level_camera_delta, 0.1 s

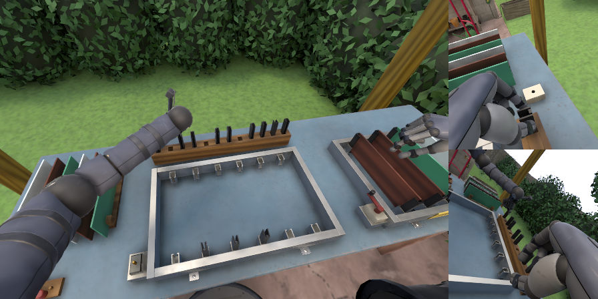R 451 385 323, -49 87 12, -84 -50 21, 10, tips 15 29 125, 15 64 126, 6 44 74, -10 40 66, -21 39 60. L -258 535 502, -14 90 40, 98 5 21, 3, tips 15 -34 125, 16 -61 126, 6 -43 74, -10 -40 66, -22 -39 59. Base. Camera 660, 0 76 65, 100 0 0

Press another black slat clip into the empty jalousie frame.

R500500500500500500501t500499500i499500500m500500500r500500500l501500499 L500500500500500500497t500494497i500507497m500500498r500500498l500500500 B500500500
